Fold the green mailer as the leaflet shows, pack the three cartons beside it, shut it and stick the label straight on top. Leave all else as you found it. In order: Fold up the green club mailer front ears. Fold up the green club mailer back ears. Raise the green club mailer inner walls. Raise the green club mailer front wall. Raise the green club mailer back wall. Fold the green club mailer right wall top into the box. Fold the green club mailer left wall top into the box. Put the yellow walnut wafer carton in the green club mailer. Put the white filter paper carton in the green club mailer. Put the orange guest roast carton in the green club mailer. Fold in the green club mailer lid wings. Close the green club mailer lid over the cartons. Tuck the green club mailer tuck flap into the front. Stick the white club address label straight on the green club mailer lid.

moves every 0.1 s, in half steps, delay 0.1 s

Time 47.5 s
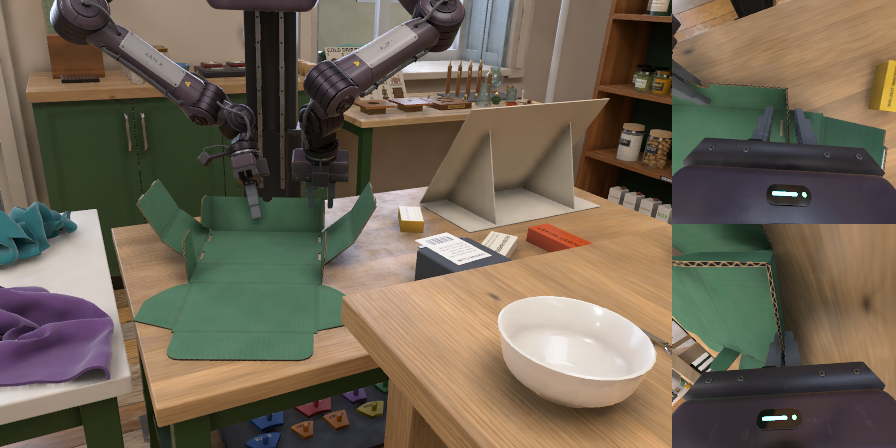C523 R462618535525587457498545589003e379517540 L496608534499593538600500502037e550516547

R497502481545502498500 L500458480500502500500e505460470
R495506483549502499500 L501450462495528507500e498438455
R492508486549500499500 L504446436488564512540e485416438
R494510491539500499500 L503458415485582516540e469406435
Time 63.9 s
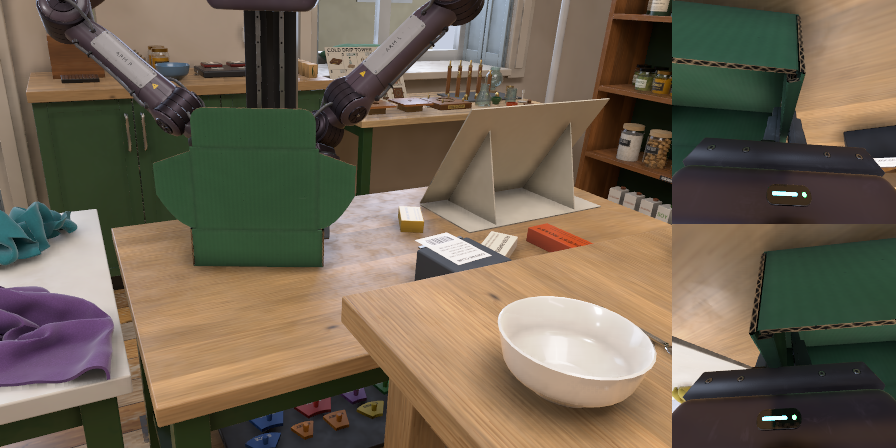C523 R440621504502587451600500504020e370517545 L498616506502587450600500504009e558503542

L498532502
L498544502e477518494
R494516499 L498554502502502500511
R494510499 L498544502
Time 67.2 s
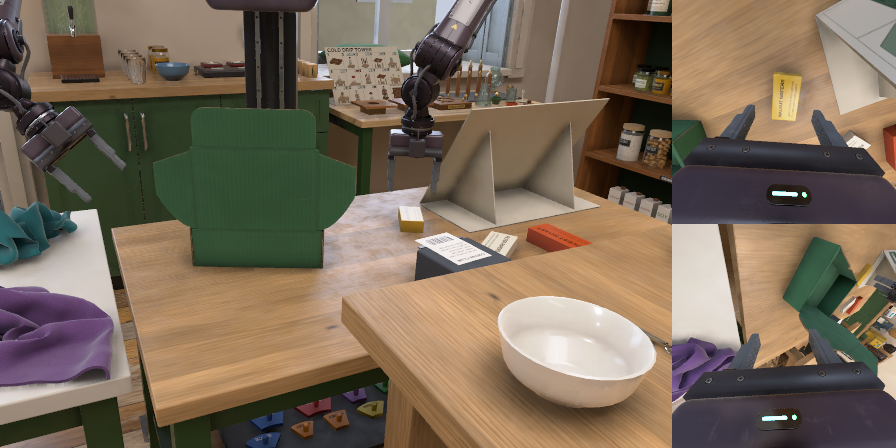C523 R404584487571571496560444557070e343492554 L546605549500600501600500497082e588479579

hold
hold
hold
R500498502 L502542502
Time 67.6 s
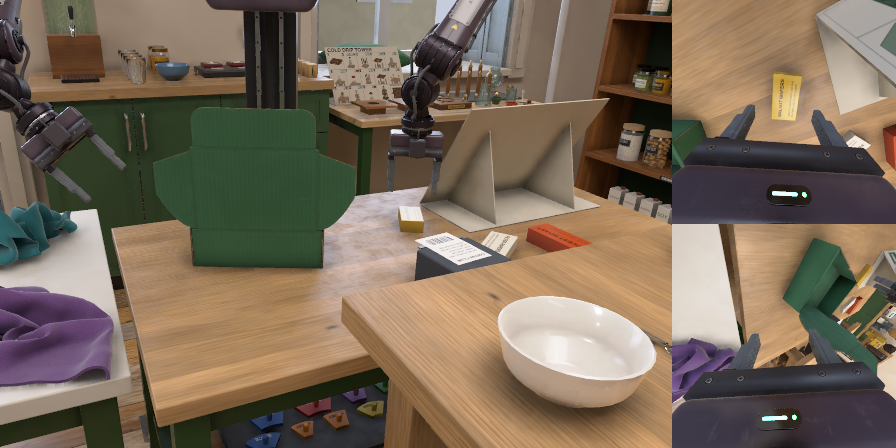C523 R404585488571571496560444557070e343492554 L546605549500600500600500497082e588479579

L504580503498500500500
L502576502
L502554502498500500460
L502532502
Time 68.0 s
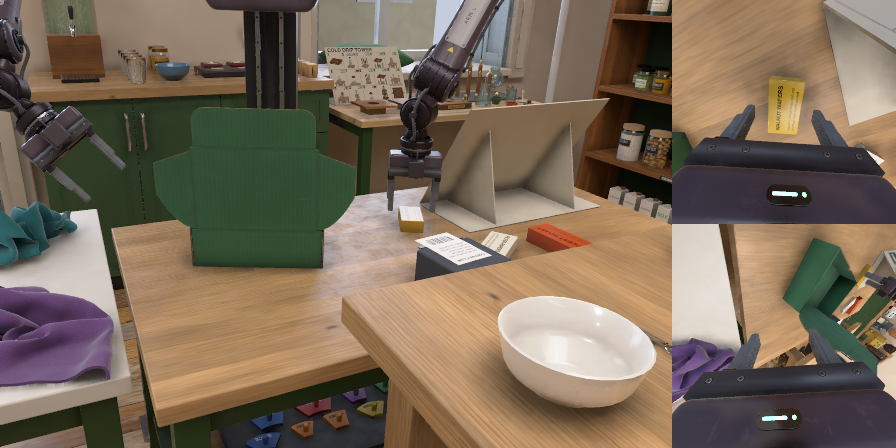C523 R404584488570571496560444557070e343492554 L546617549500600500600500497082e585486572

L499516504500500500500
L500506502
hold
hold
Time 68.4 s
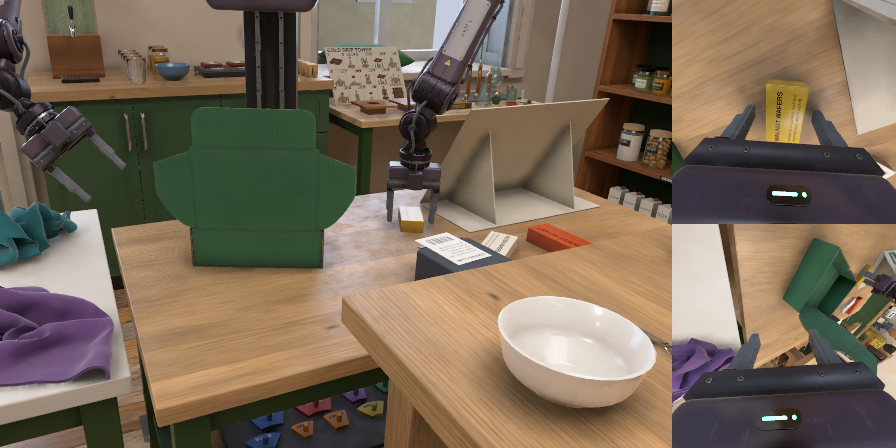C523 R404584488571571496560444557070e343492555 L546622549500600500600500497082e584489570

hold
hold
hold
hold
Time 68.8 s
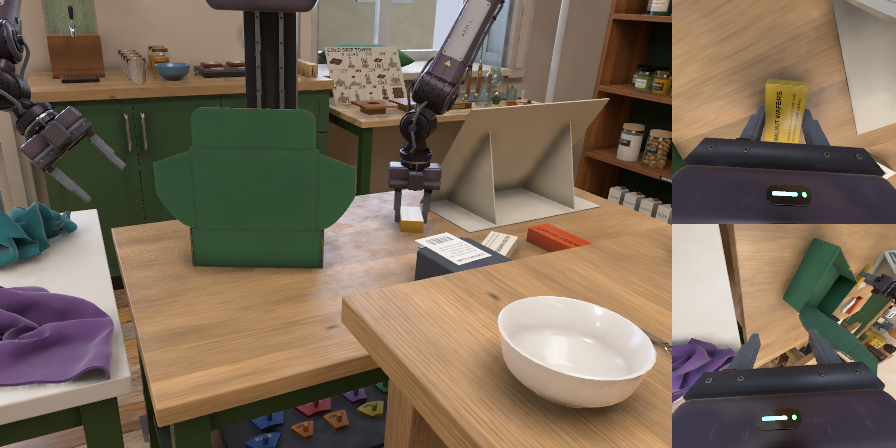C523 R404585488571571496560444557070e343492555 L546622549500600500600500497049e584489570

L500474502500500500492
L496446501
L484416489500502500500
L464398477500504500500
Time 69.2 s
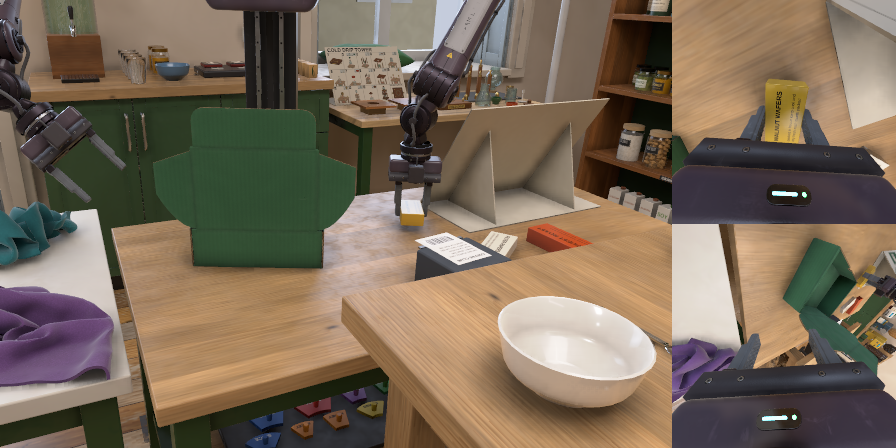C523 R404584487571571496560444557070e343492554 L546617549500600500600500497049e586486573

L434414463500504500500
L405444452
L390470447
L383484448500498498500e436530385
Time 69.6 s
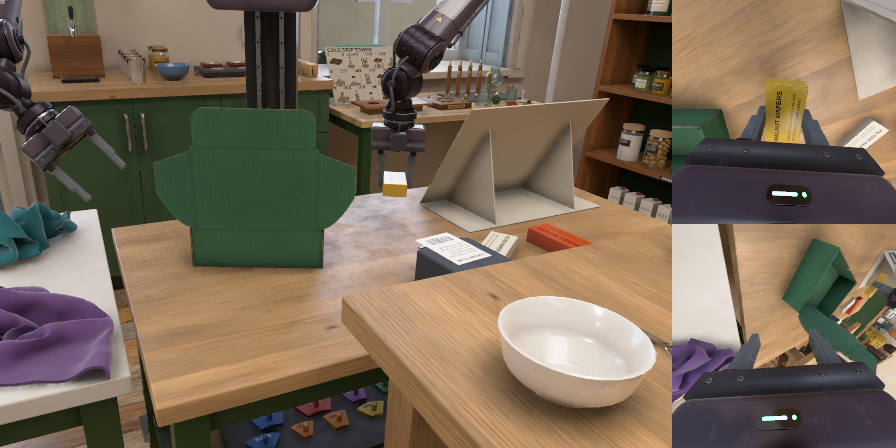C523 R404584488571571496560444557070e343492554 L532599541500600499600500495048e585483570

L381490452500496500500
L380492454500496500500
L382494456500496500500
L382494456e398528422
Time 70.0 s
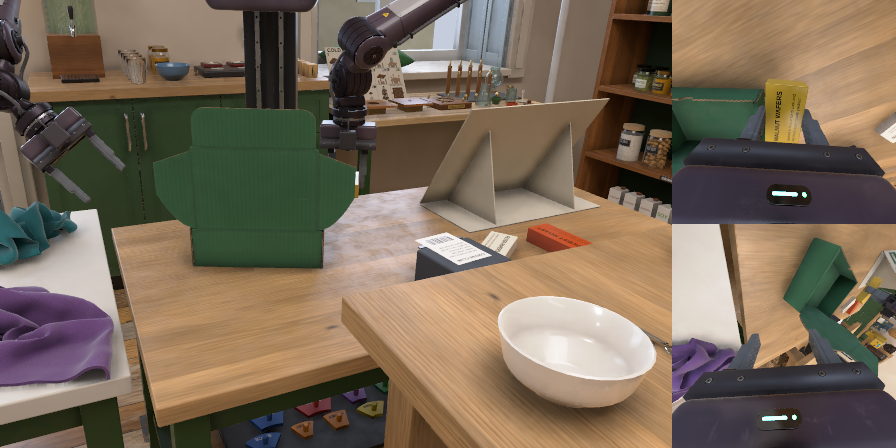C523 R404585487571571496560444557070e343492555 L506597529500600500600500497048e569490546

L382496458500496502500e392522433
L380498458500494502500e388520445
L379500460
L381504460498496500500
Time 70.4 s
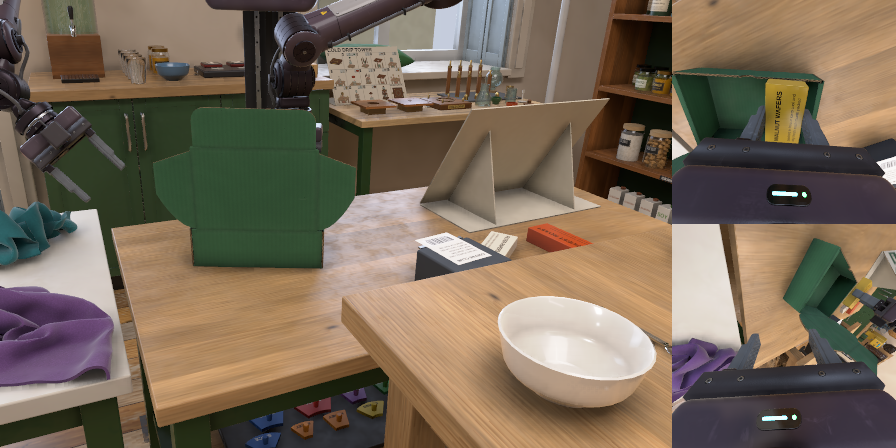C523 R404584488571571496560444557070e343492555 L479596519500600500600500501048e546496531

L383512460
L392518466e380512490
L435512480
L481502494
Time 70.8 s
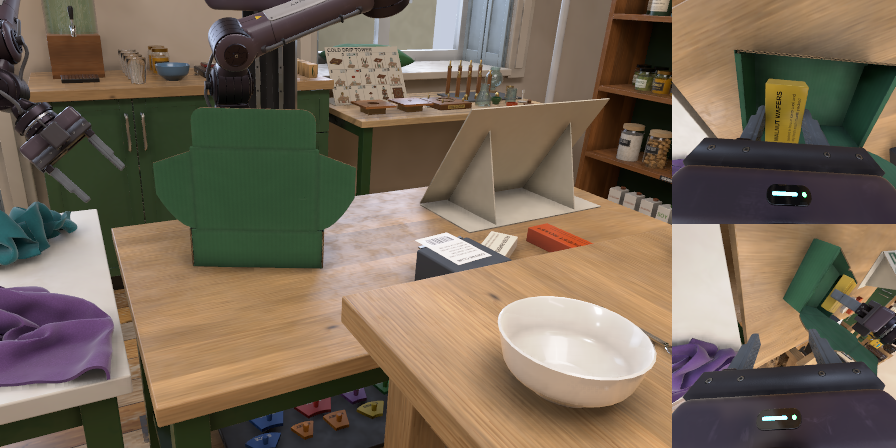C523 R403585488571571496560444557070e343492555 L453599510501600500600499503048e519500526

L504498501500498502500
hold
L506500501
L504512501
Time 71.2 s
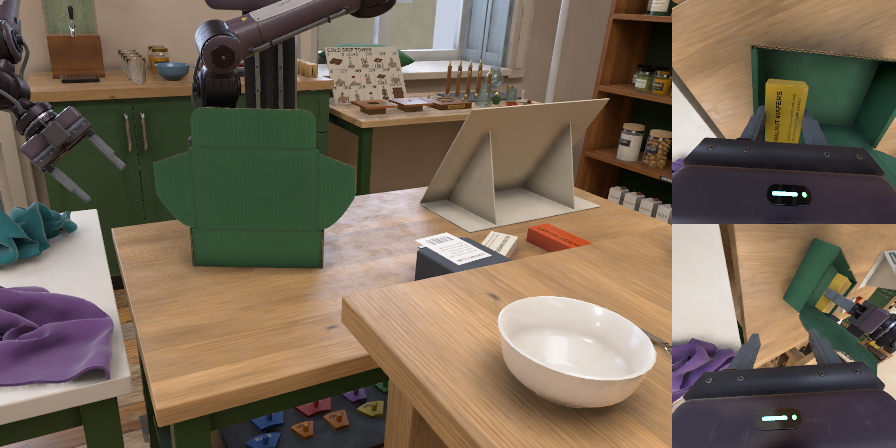C523 R404584488571571496560444557070e343492555 L450599509500600500600500503048e516500526

L506526499500498500500
L504548501
L504566503
L504568503
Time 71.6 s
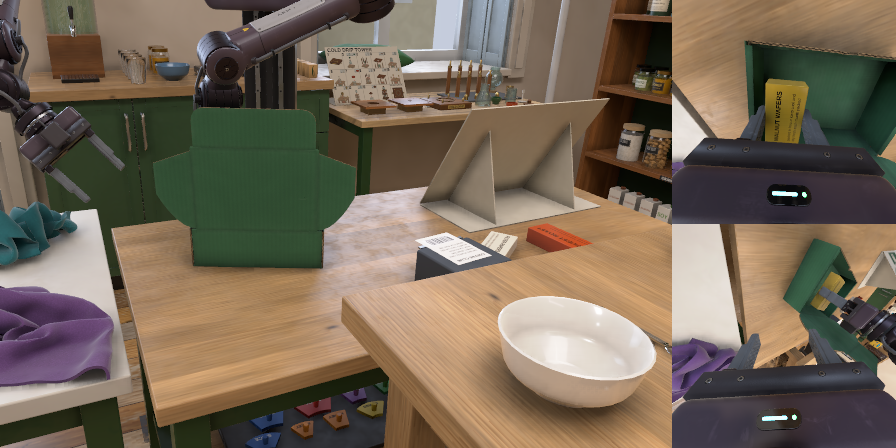C523 R403585488571571496560443557070e343492555 L451606509500600500600500504048e515503528

L502558500
L502542502
L502526502
L502512502
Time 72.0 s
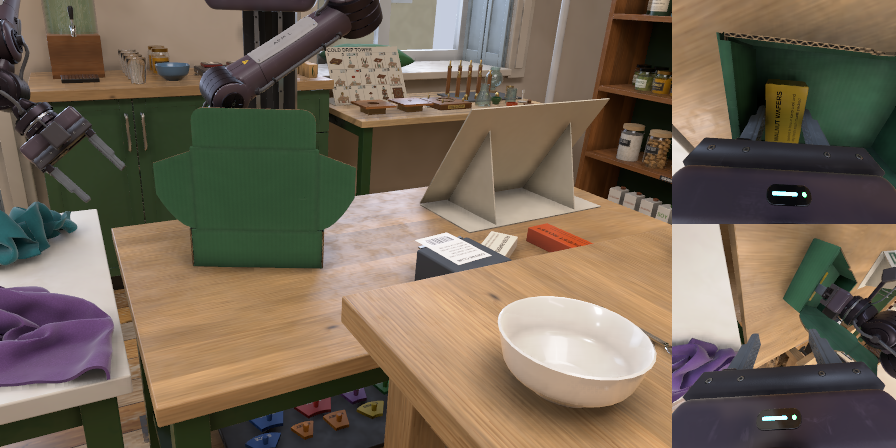C523 R404585488571571496560444557070e343492555 L451619509500600500600500504048e510510532

L503506505500500500510
L504502503500500500506
hold
hold
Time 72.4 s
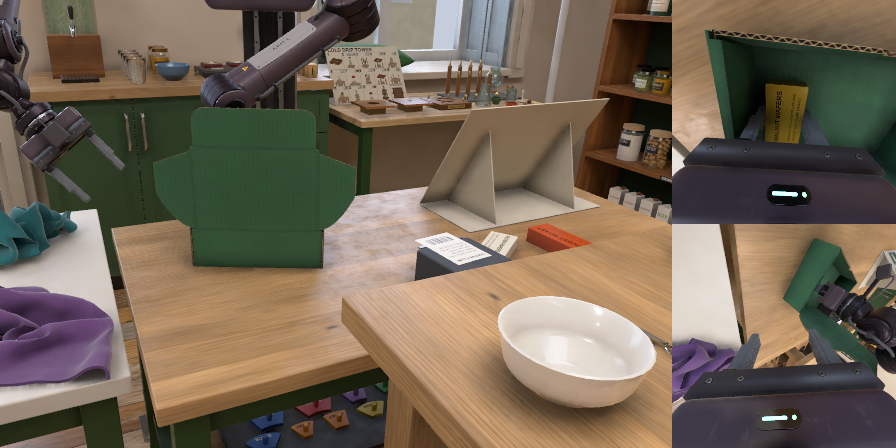C523 R404585488571571496560444557070e343492555 L451622509500600500600500504048e509511533

hold
hold
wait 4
L504496503
hold
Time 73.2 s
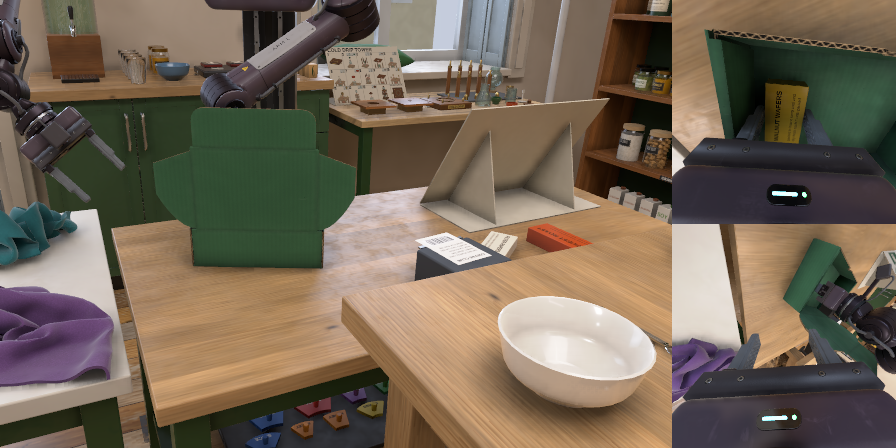C523 R404585488571571496560444557070e343492555 L451622509500600500600500504054e509511533

L504498501
hold
L502498502
L502492502e497492495
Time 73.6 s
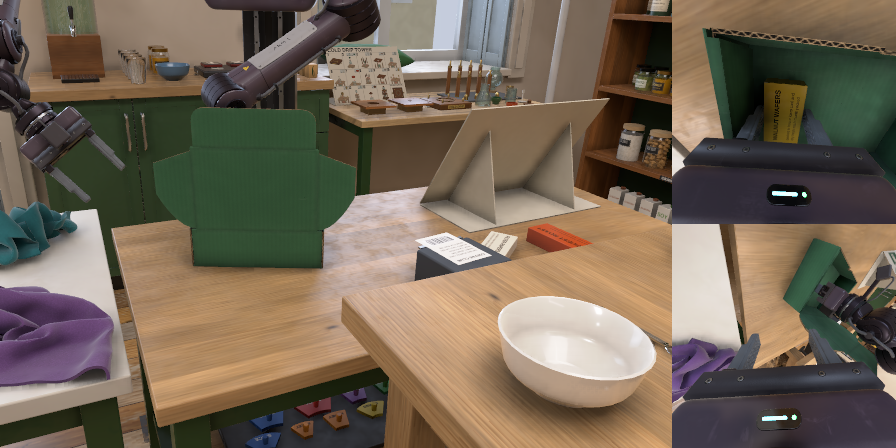C523 R404585488571571496560444557070e343492555 L452622509500600500600500504054e509511532

L502464502e511480486
L502432502e524468480
L502412502e529460477
L512406502e535458478
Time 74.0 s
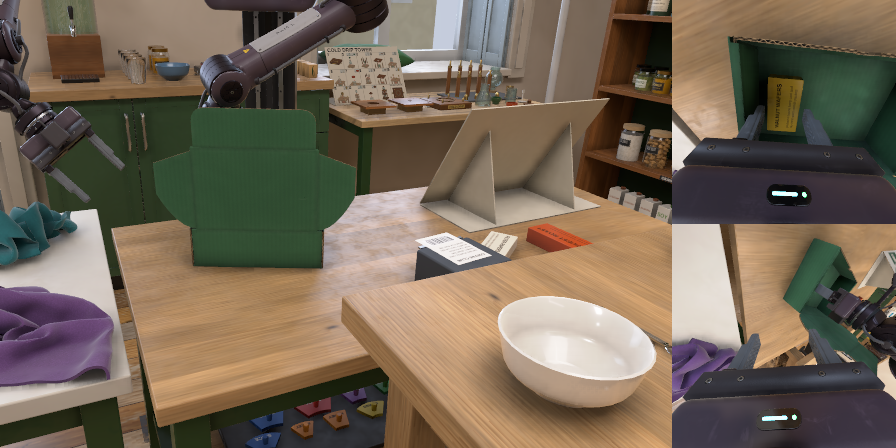C523 R404584487571571496560444557070e343492555 L451611509500600500600500504054e513507530

L552418503500502500500e566460484
L595438505500504500500e600464496
L621464504500508502500e614470511
L631486504498514502535e616472523
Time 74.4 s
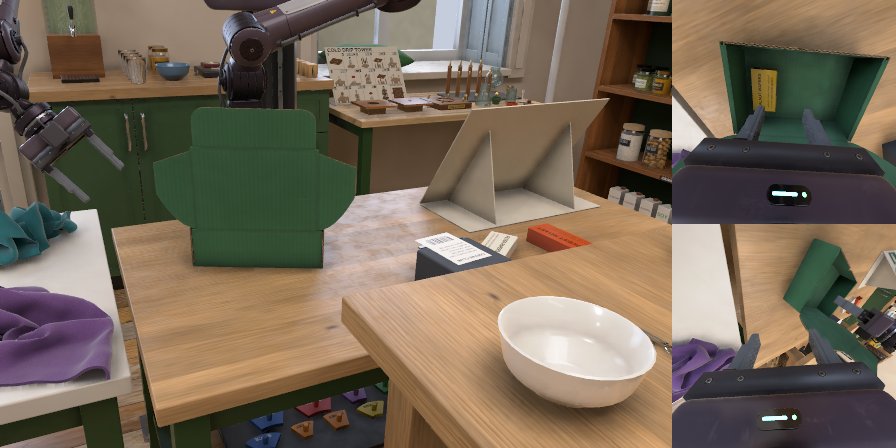C523 R403585488571571496560443557070e343492555 L465595509499600499600501502054e529498527

L633496506496518501500e610474534
L630494503496518501500e604470543
L628494503496518501500e598468553
L630494503496518501500e592468562
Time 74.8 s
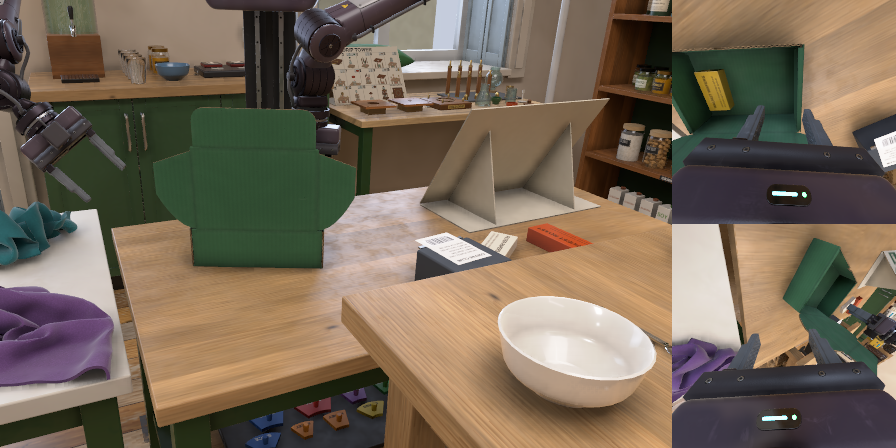C523 R404584488571571496560444557070e343492555 L494594509498600496599502488057e555491534

L629496505496518501500e587466569
L629496505494518501500
L630496503494520501500
L628496503496520501500
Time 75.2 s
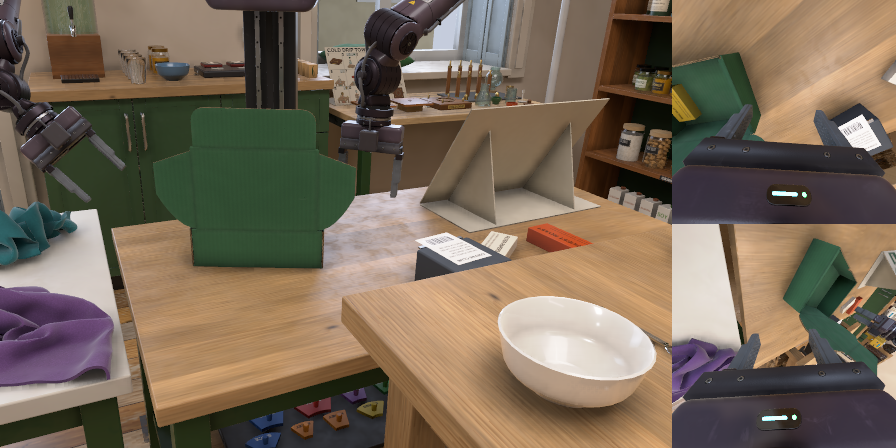C523 R404585488571571496560444557070e343492555 L523593510496600492597502474089e575484550

L628500501494520501500
L628504499494520501500
L628508499494518501500e523482551
L626510503494516501500e516484537
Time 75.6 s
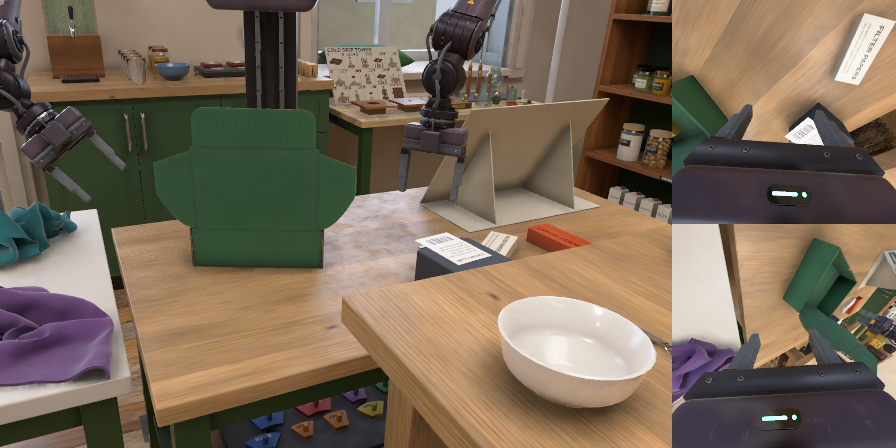C523 R404584488571571496560444557070e343492555 L552593510493599489592502460089e585479568

L624516513494514501500
L620526522496510501500
L612546535496504501500
L593556537
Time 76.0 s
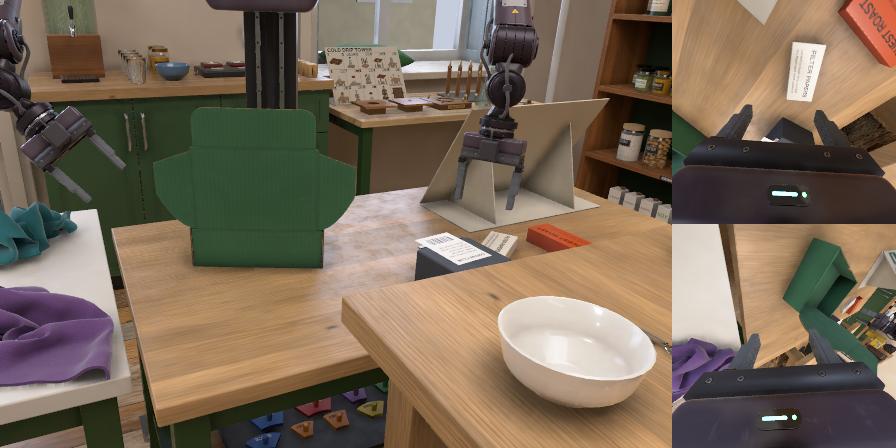C523 R404584488571571496560444557070e343492555 L579599513491599486587501452089e588477577

L554538526
L515510509
hold
hold
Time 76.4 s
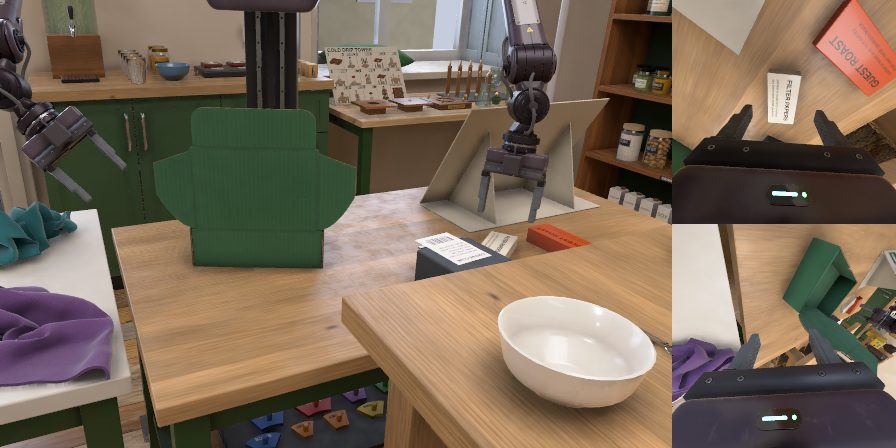C523 R404584488570571496560444557070e343492555 L589606518491598485587501451089e588479577

hold
hold
L498500502
L496500501
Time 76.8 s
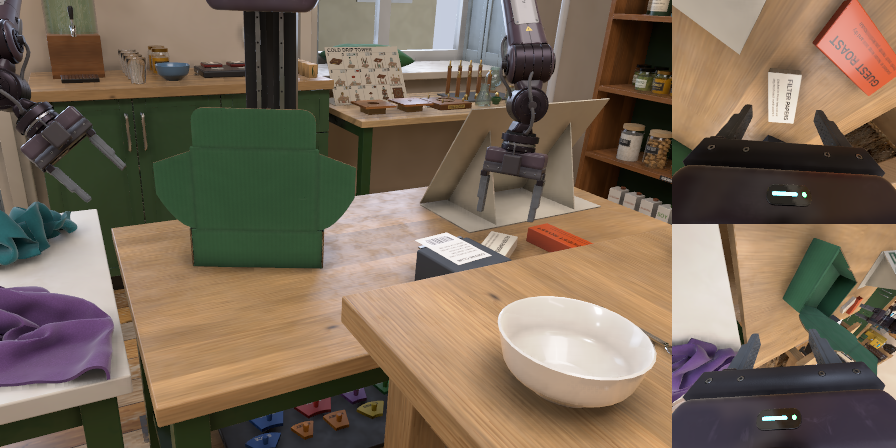C523 R404584488571571496560444557070e343492555 L589605518491598485588501452089e588479577

hold
hold
hold
L493536495498498500500
L488572488498498498500
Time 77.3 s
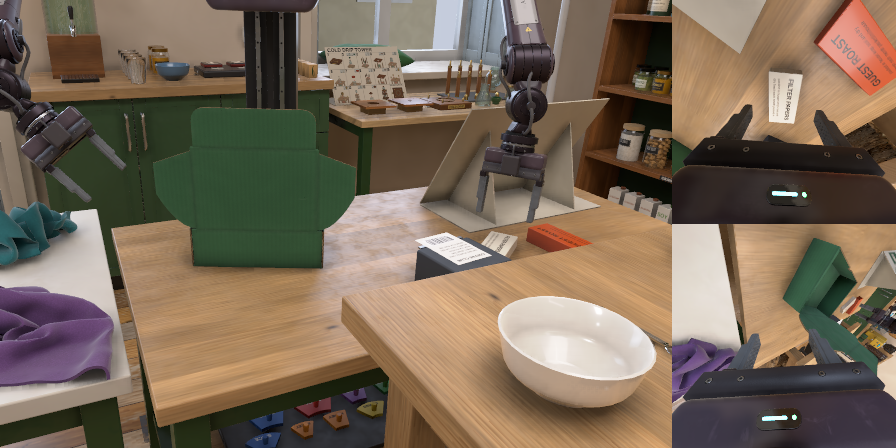C523 R404584488571571496560444557070e343492555 L589606518491598485588501452089e588479577

L488570490
L492552490500500500460
L496532497498500500460
L498514502498500500460
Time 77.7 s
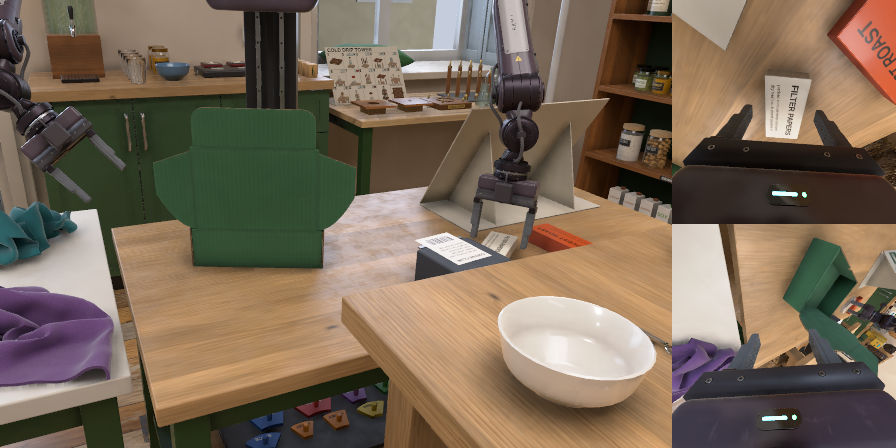C523 R404585487570571496560444557070e343492554 L587620515492598485588500452089e583488568

L499504504
L500500502500500500461
hold
hold
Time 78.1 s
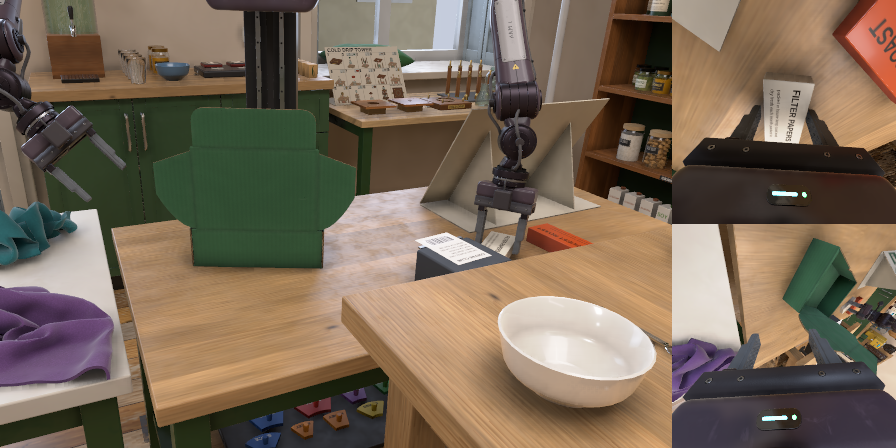C523 R404584488570571496560444557070e343492555 L587622515492598484588500452058e582490567

hold
hold
L498498502500500500492
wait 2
L500474502
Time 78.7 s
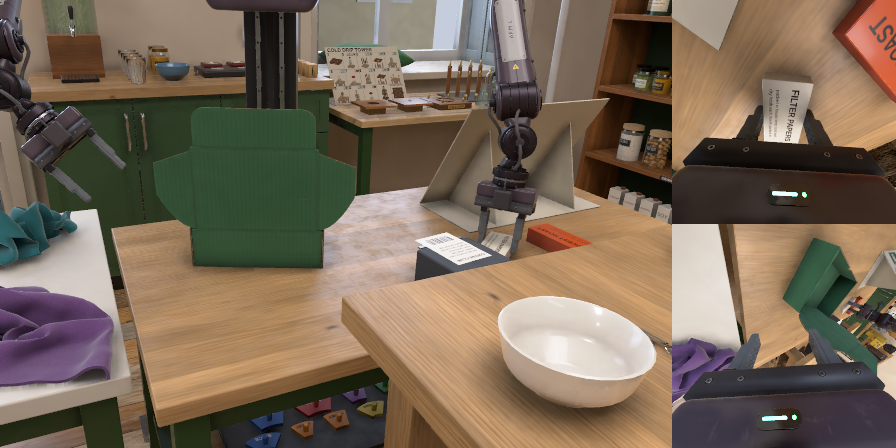C523 R404584488571571496560444557070e343492555 L586622515492598484588500452055e582490567

L498444500e516460515
L492408488
L475386479
L441396479502492500500
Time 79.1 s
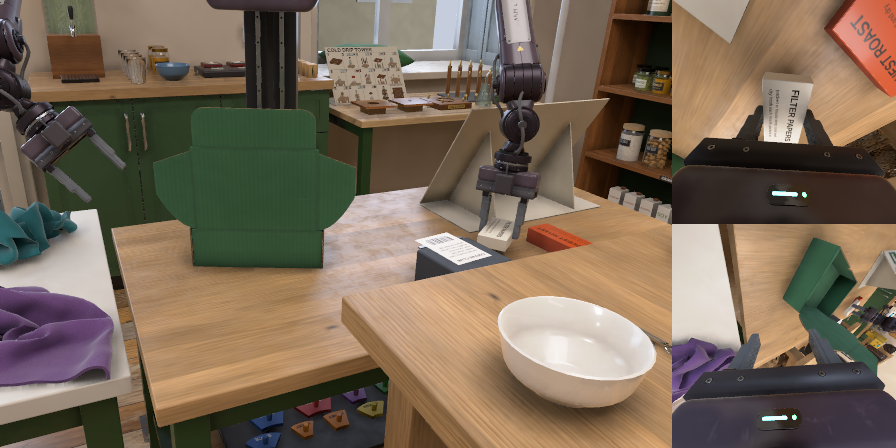C523 R404584488570571496560444557070e343492555 L586611513492598484588500452055e586482571

L404422482500482500500
L378452490500476500500
L366474500500472500500
L364486510500472500500e486504455
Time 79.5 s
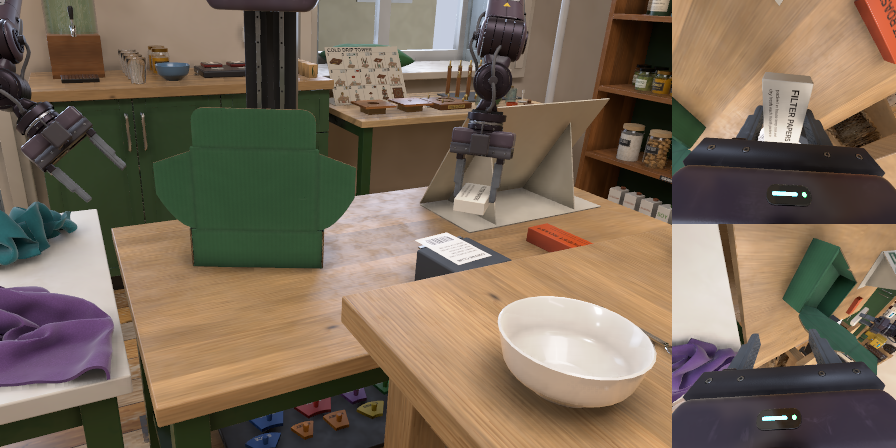C523 R404584488571571496560444557070e343492554 L567593509494598483593500463055e588477576

L365492516500474500500e480510443
L367498516500476500500e470522431
L365508516502478502500e458530419
L366510510500480502500
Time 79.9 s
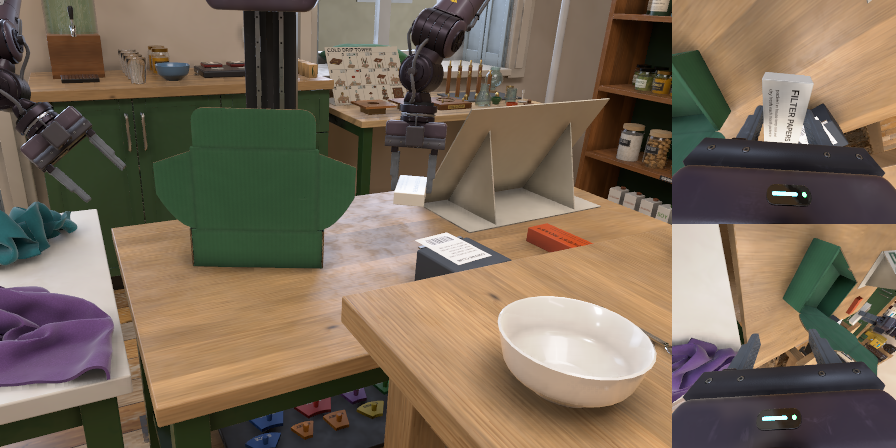C523 R404584488571571496560444557070e343492555 L537592511498598482599499483055e584479565

L365512504500482500500
L366512500500484500500e409546406
L364512497500484500500e398544412
L365510492500488502500e390542425
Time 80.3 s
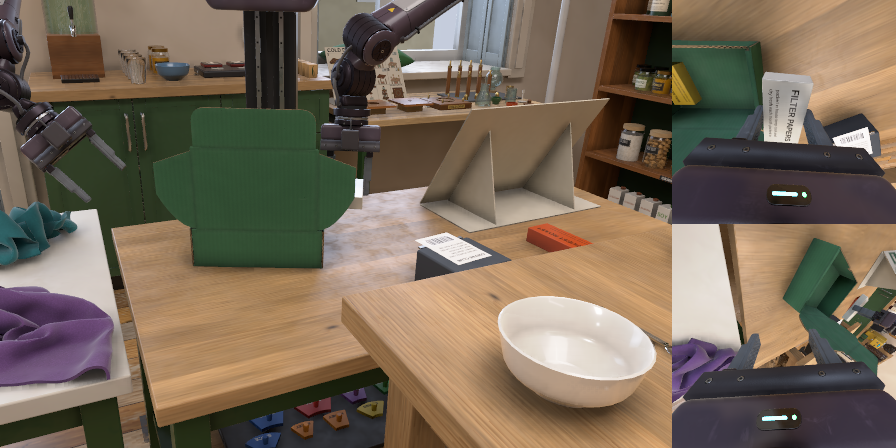C523 R404585488571571496560444557070e343492555 L507595512500598482600499497055e569489545

L368512486500492502500e383540438
L369516482e375540451
L379518484500500500500e380534466
L426510491
